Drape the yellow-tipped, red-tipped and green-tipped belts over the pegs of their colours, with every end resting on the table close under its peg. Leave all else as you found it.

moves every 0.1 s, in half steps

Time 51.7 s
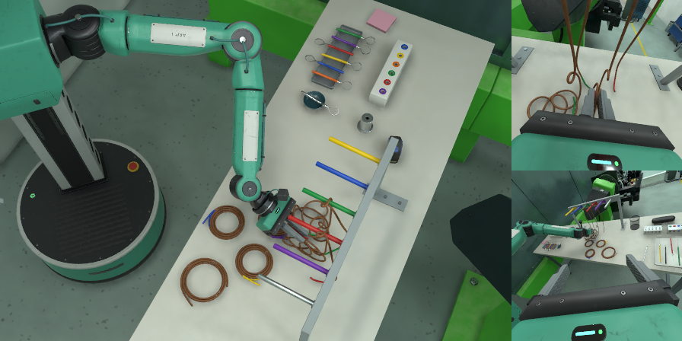C563 R361792366590543509500520402110e256841374 L527882392571555456447500415011e487801497

L490554461e490464389
L494548467500500500500e484464389
L493548473e478474396
Re507504502 L495544479e474488406
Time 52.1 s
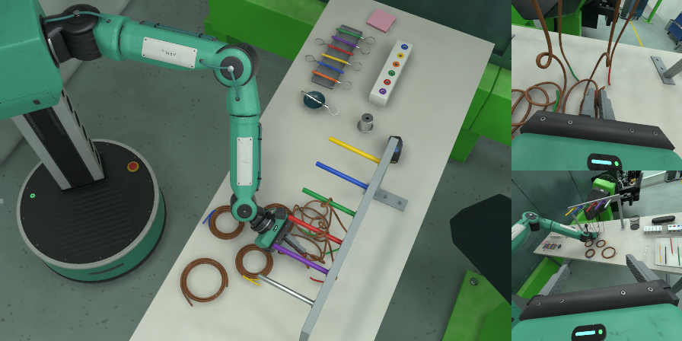C563 R361792366590543509500520402110e256841375 L526893385571555456447500415010e484794475

L494542483e476508423
L495532489e484518453
L497514495e492514475
Le496502493
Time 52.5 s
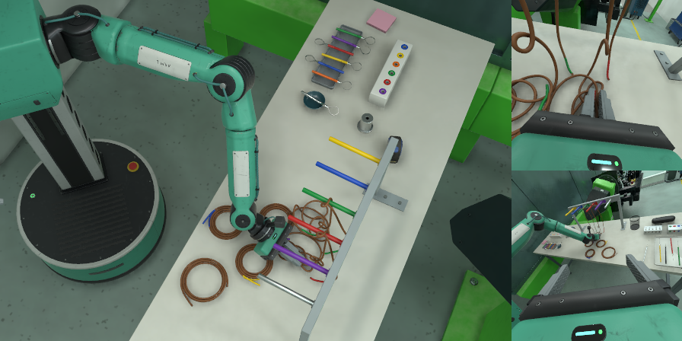C563 R361792366590543509500520402110e257842374 L526899383571555456448500415010e481795465

hold
hold
hold
hold
hold
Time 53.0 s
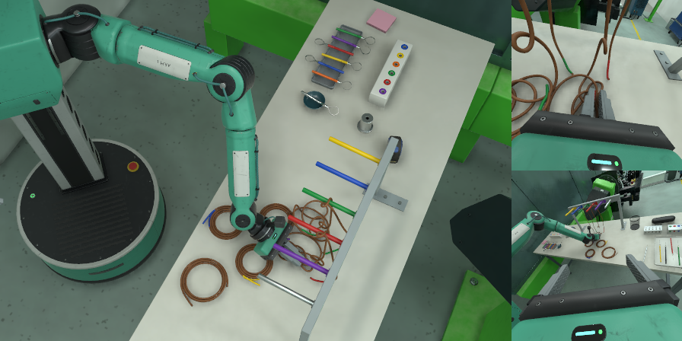C563 R361792366590543509500520402110e257842375 L526899383571555456447500415010e481795465

hold
hold
hold
hold
L496498501500500500520
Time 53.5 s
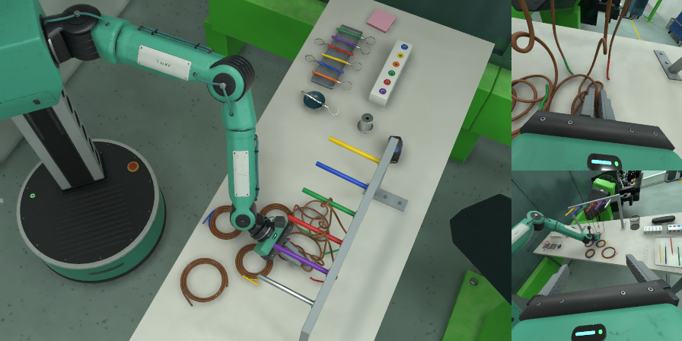C563 R361792366590543509500520402110e257842375 L526899383571555456447500415012e481795465

hold
hold
hold
L497492503
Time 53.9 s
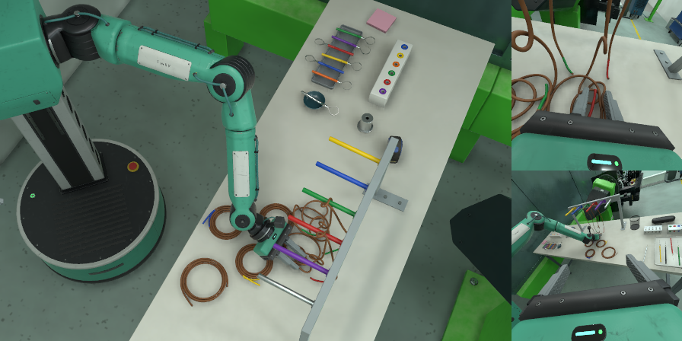C563 R361792366590543509500520402110e257842375 L526899383571556456447500415030e481796465

L484474510
L470454520e515482542
L456440530503504503500e523488573
L447438534506508507500e524494593
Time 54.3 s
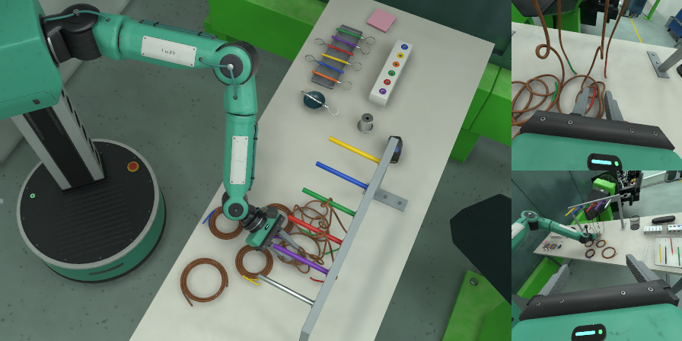C563 R361792366590543509500520402110e257842375 L519890387569557456446501416030e484792475

L442442533507514513500e519496598
L441448529510518516500e514500594
L444452525512526514500e510508586
L448454522511532510500e505510583
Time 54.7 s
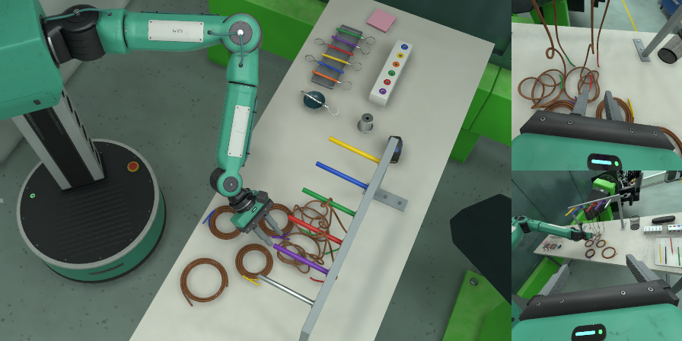C563 R361792366590543509500520402110e257842375 L507879393556567451434501425030e487793496

L452456521508536508500e499508577
L455458518508538508500e499510568
L458460513508538506500
L462466512508534506500
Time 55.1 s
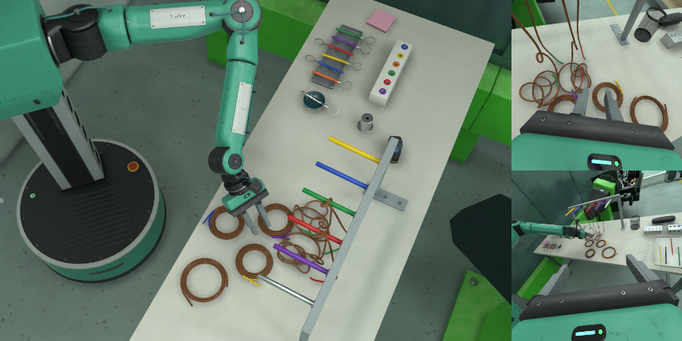C563 R361792366590543509500520402110e257842375 L499872396540572443418501443030e487794512

L475476506505522505500
L488490503
hold
hold
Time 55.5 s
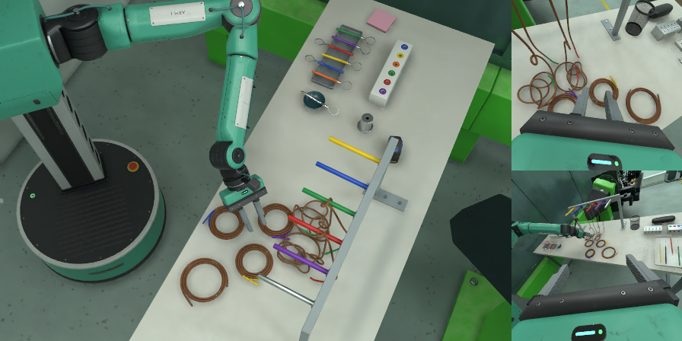C563 R361792366590543509500520402110e257842375 L496869397533574442413500452030e486794515

hold
hold
L499498502
L499498504
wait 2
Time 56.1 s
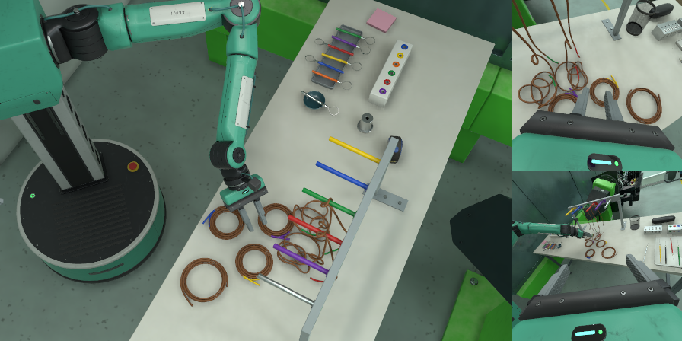C563 R361792366590543509500520402110e257842375 L496869397533574442413500451030e486794516

hold
L496498499
L491498496500502502500
L482500492499508504500
L471502485498512507500
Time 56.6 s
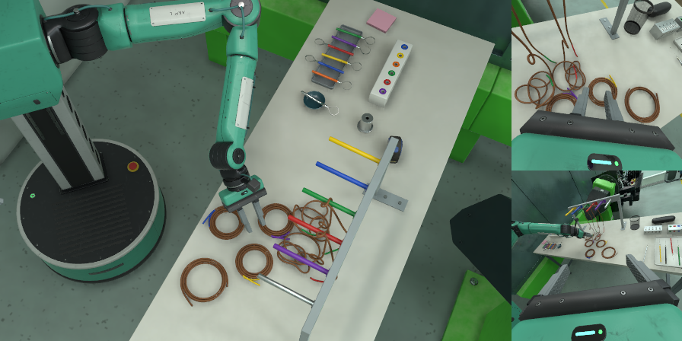C563 R361792366590543509500520402110e257842375 L495870396531575441412499452030e486794515

L459504477497516511500
L447502470496520516500
L437498464492524517500
L429492458487526520500
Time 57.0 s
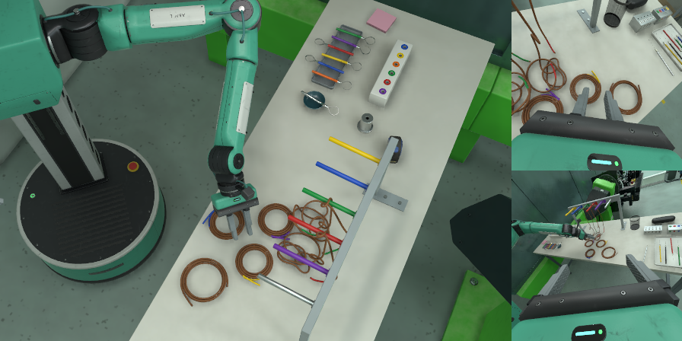C563 R361792366590543509500520402110e257842375 L486871391516575436407490464030e487794511

Re500500500 L424488451483526521500e503508470
L420480446479528522500e502510467
L419470442473526523500e501510463
L424458437467520523500e501510463
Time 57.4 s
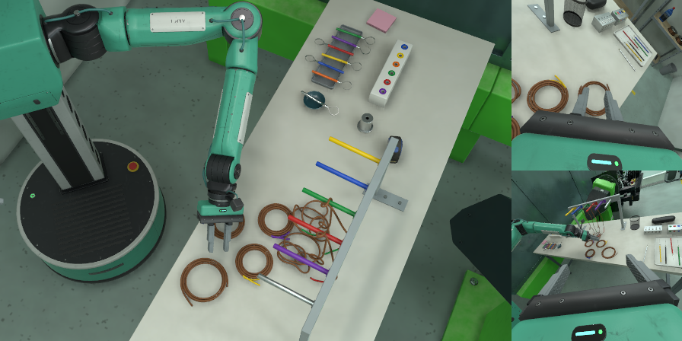C563 R361792366590543509500520402110e257842375 L470868380491567426405471485030e487795505

L432450435462516520500e500512459
L444444436459508519500
L460440434457498517500
L477440436456490515500e497524457
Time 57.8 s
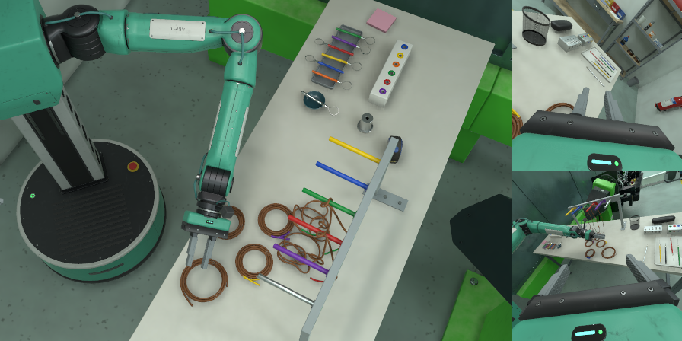C563 R361792366590543509500520402110e257842374 L457858366476541412410456504030e487798497

L499446440457478511500e495528458
L522456447463468507500e495524456
L538470455470460504500e493530456
L553490466480454501500e492536459
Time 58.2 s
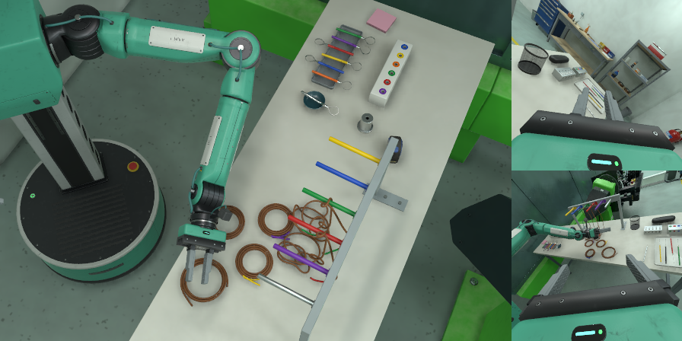C563 R361792366590543509500520402110e257842375 L459848353491512401413450502030e486803489

L564510477490448501500e491530457
L566530491500446498500e490532459
L565546504512444497500e488534462
L559562520522446496500e487534466
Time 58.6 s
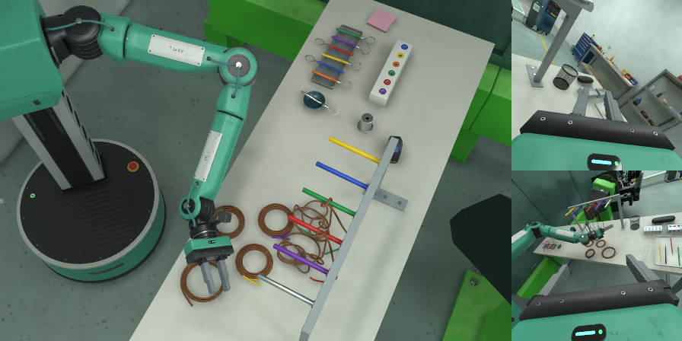C563 R361792366590543509500520402110e257842374 L475853349533509406419452467030e484810482

L552576532530448496500e486538469
L540582542535454499500e486534469
L527584549539458500500e487530472
L515580552542466502500e485532475
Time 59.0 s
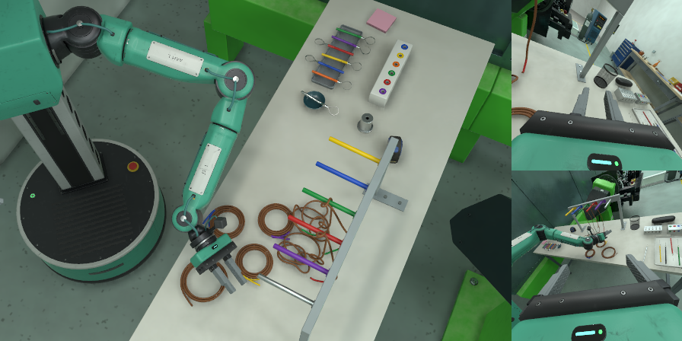C563 R361792366590543509500520402110e257842374 L485871357563529428436466431030e482817476

L505574552542472504500e486530479
L499566552540476504500e487526481
L493556547536482503500e489520482
L490544542530486505500e490518484
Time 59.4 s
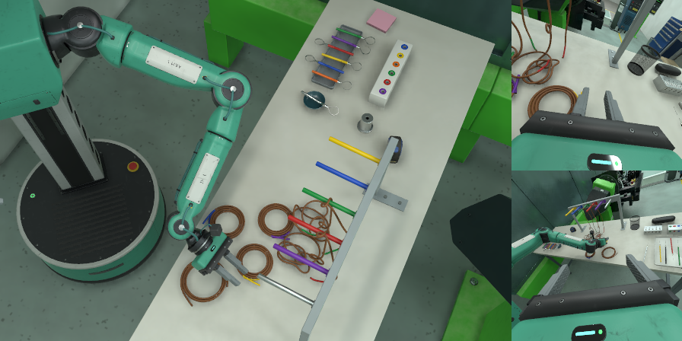C563 R361792366590543509500520402110e257842375 L485885367573549451450488414030e480822473

L490534535524490504500e491518488
L492522525517492504500
L495512514511496501500
hold
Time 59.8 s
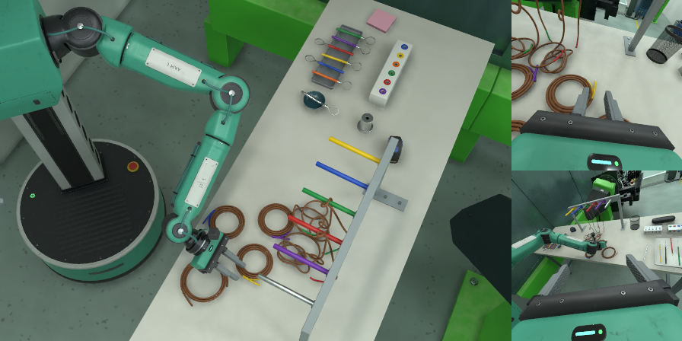C563 R361792366590543509500520402110e257842375 L484891373574556463455500411030e479824472

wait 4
L498496500
hold
hold
hold
L516504492503500505487
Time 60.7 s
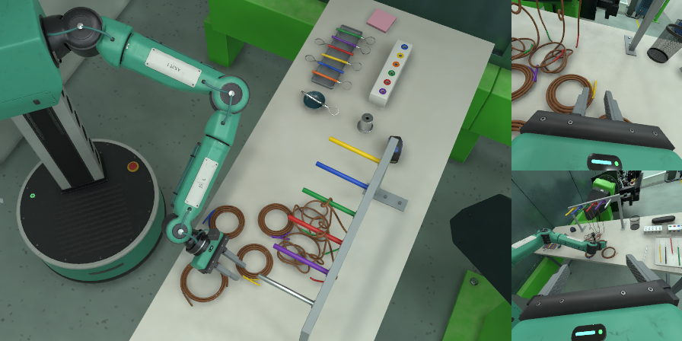C563 R361792366590543509500520402110e257842375 L484891373574556463455500411030e478824472

L535510483505500511500
L542512479506500515500
L540512479506500515500
L533512483505500511500
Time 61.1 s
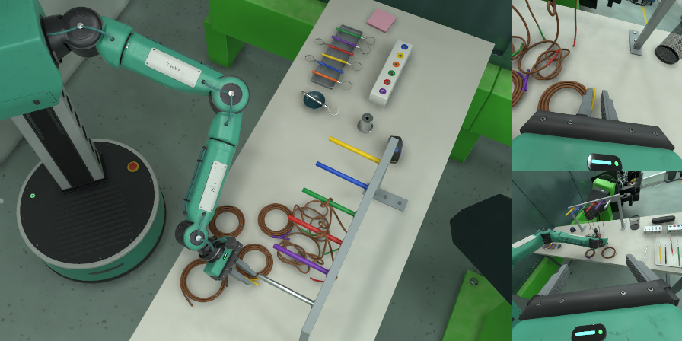C563 R361792366590543509500520402110e257842375 L493894368568565466456500410017e478823471

L524514488504500509500
L515516492
L509518496
L506520499
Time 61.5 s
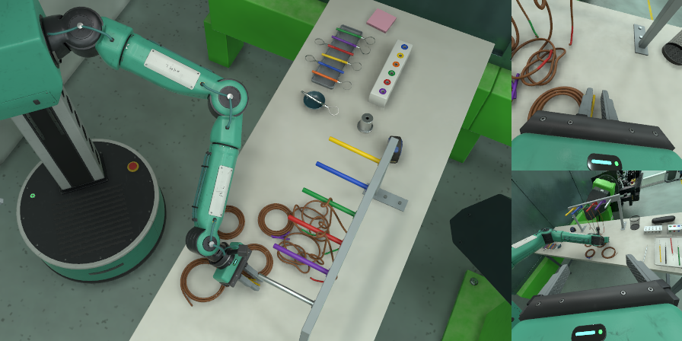C563 R361792366590543509500520402110e257842375 L497898366565568468456500410017e477824469

L502516500
L500508502
L499504502
hold
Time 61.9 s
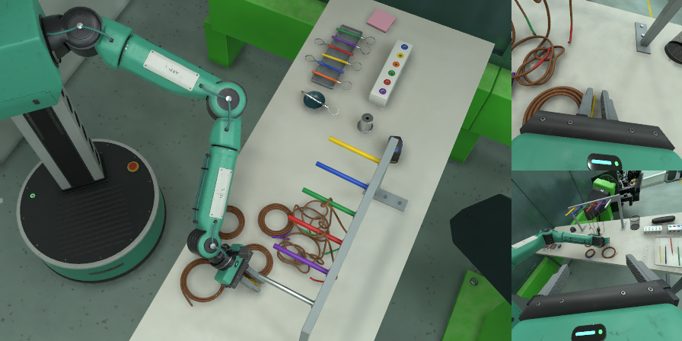C563 R361792366590543509500520402110e257842375 L497900366566568468456500410017e477825468

hold
L499504502500500502483
hold
hold
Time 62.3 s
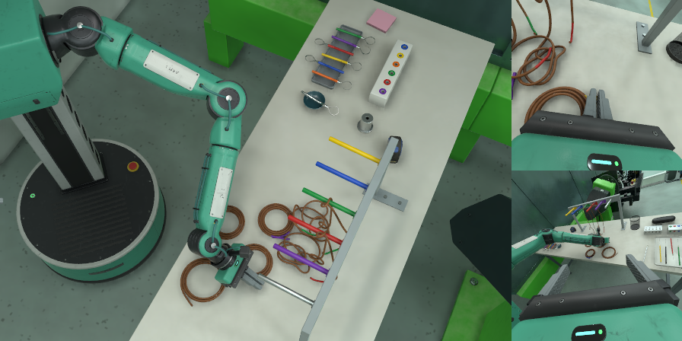C563 R361792366590543509500520402110e257842375 L498900366566568468456500410004e477825468

hold
hold
L498502499500502500500
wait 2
L503468512
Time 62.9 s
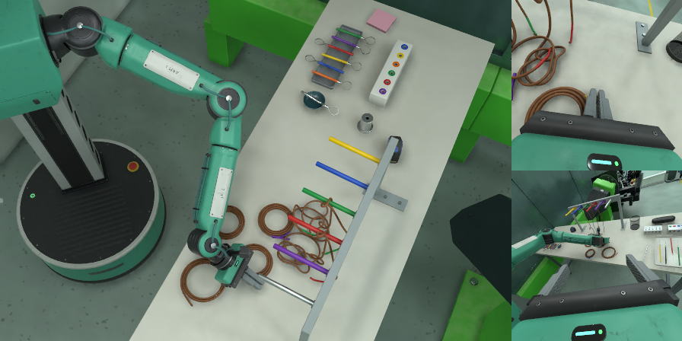C563 R361792366590543509500520402110e257842375 L498900366566568468456501410004e477825468

L511434526
L522414544497500497500
L525416556496500491500
L531418566492498484500
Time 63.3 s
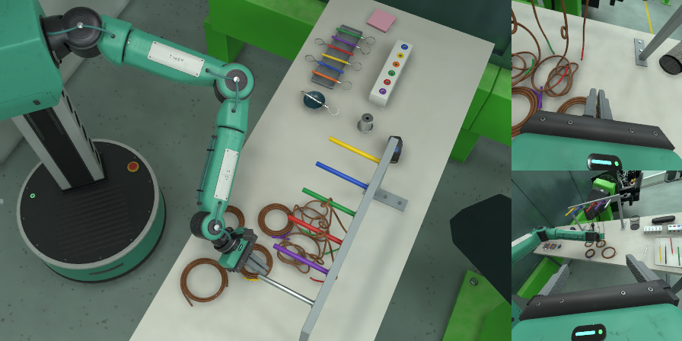C563 R361792366590543509500520402110e257842375 L502886374567566466455500411004e482818479

L537422571491498480500
L540424576490500478500
L538424577490500476500
L537424579490500476500
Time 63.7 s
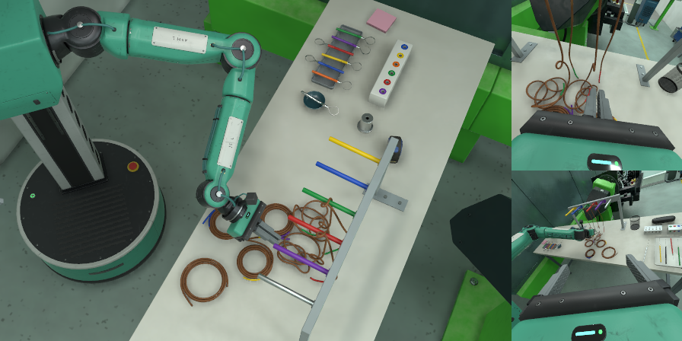C563 R361792366590543509500520402110e257842375 L510870390576552462455500411004e486810497

L539424579490500478500
L539424579488500478500
L539422579488498476500
L537422579490498476500
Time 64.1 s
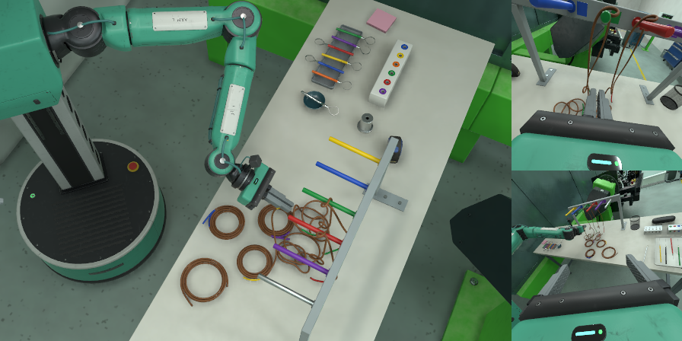C563 R361792366590543509500520402110e257842375 L518856404583538459455500411004e486802516

L537422579490500478500
L536424577490500478500
L537424579488500476500
L535424580488500476500e474466577
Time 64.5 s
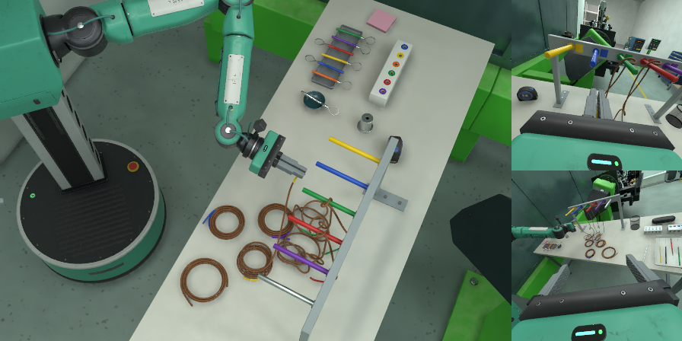C563 R361792366590543509500520402110e257842375 L527838423588518456456500410004e482793534

L531428575491500480500e471472571
L520452546495500487500
L506482517
hold
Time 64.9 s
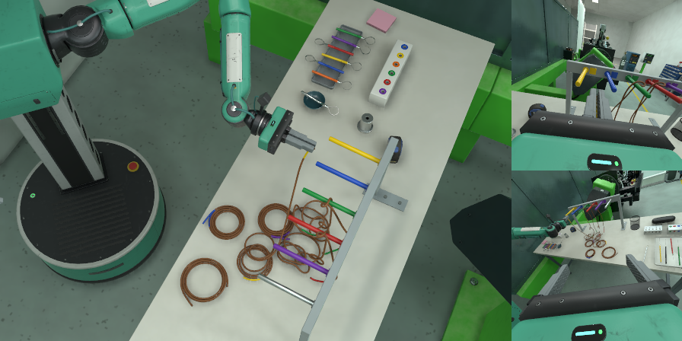C563 R361792366590543509500520402110e257842375 L532828433589507456455500410004e478789544

hold
hold
hold
L495496505
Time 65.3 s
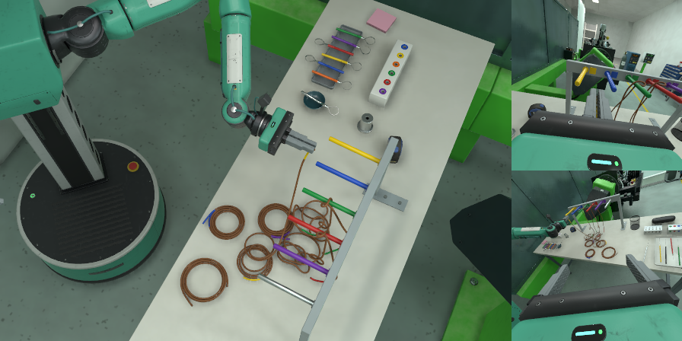C563 R361792366590543509500520402110e257842374 L532828433589507456456500410004e478789544

hold
hold
hold
L535488483
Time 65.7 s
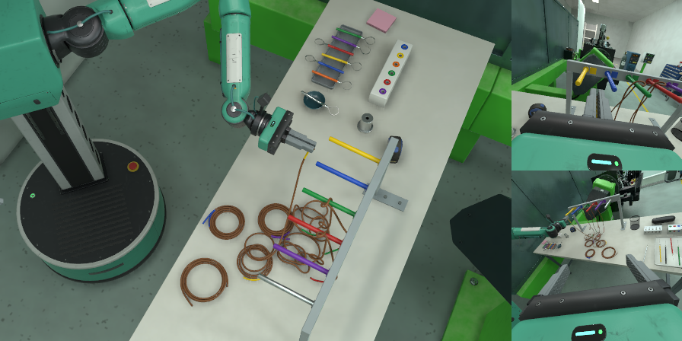C563 R361792366590543509500520402110e257842375 L532828433589507456456500410004e477789544

L575478469
L591464467
L585450478
L566430506
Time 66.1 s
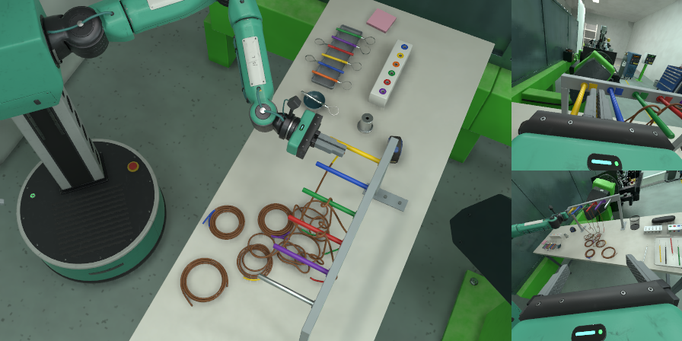C563 R362792366590543509500520402110e257842374 L552820426589508456456500410004e480791539

L551418528
L563430529
L585456517
L591484508
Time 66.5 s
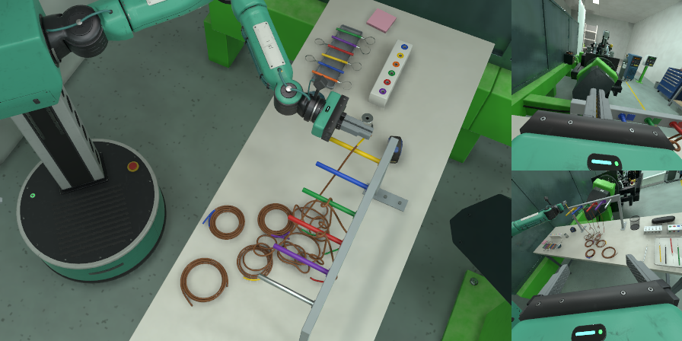C563 R361792366590543509500520402110e257842375 L565809431589507456455500410004e479790540

L577498509
L535500524
L494496541
L450494548e479490549
